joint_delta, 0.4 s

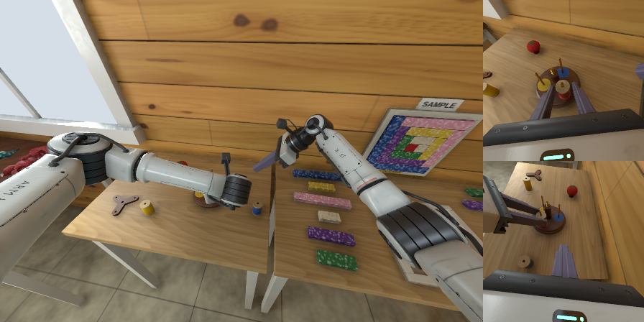R joints 66 3 -43 46 -106 79 -58, 622 46 118, 5 64 -76, 100 -8 0, 0. L joints 83 25 -106 106 -140 97 122, 535 178 73, 57 41 -71, 57 -82 -1, 45. Torso joints 365. Base. Camera 154 16 544, 75 15 -64, 19 -98 0

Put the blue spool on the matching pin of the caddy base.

R500500500499500500499500 L566527527665560513448505
